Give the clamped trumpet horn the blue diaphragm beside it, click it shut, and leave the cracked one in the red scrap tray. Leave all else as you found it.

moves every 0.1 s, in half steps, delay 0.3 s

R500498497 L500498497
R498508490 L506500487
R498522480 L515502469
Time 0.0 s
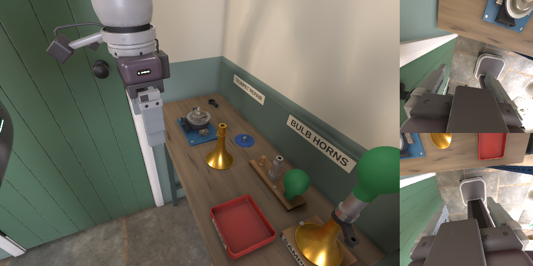C538 R475552321500600499544499410094e458441281 L441573409500600499545499410094e424456375

R497536469 L529506446
R498542465 L538512428
R498546462 L544514417
R498546462 L548514413
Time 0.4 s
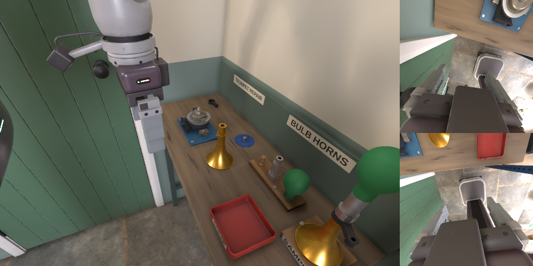C538 R474557318500600499544499410094e459443282 L444574403499600499545500411094e427455373

R498548462 L548516410
R498546462501498498500 L548516410500500497500
R496546463 L548514410
R495546462 L549514411
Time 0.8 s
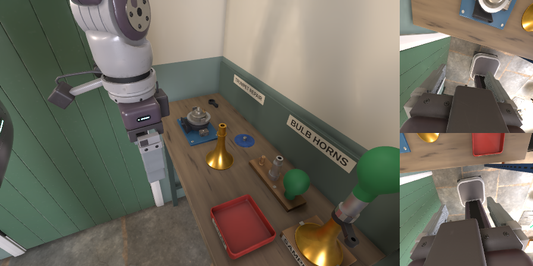C538 R474567311499600499544499410094e462447285 L454577386499600500545500411094e436455365

R497542466 L548516410
R499532473 L549516408
R498520480 L548514413
R499508489 L545514416
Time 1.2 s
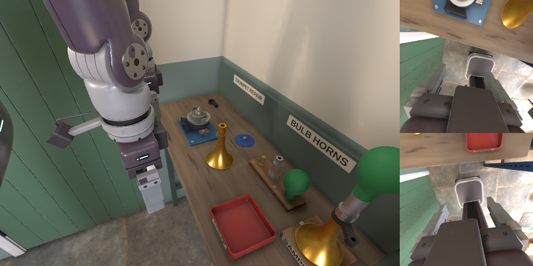C538 R474577304500600500545500411094e465452288 L464581368500600500545500411094e446457355

L536510431
L526508449
R497498500 L516504471
L506500487
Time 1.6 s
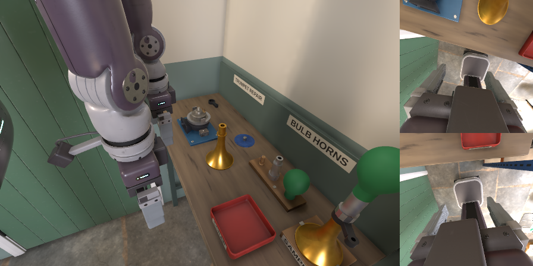C538 R474580301500600500545500411094e467455289 L473584351499600500545501411094e454459343

hold
hold
hold
hold
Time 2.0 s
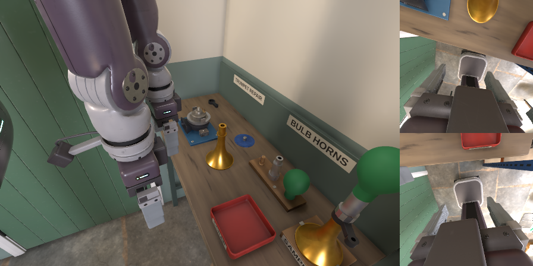C538 R474580301500600500545500411094e466455289 L475584348500600500545500411094e456460340

hold
R498498496
L497498497
hold
hold
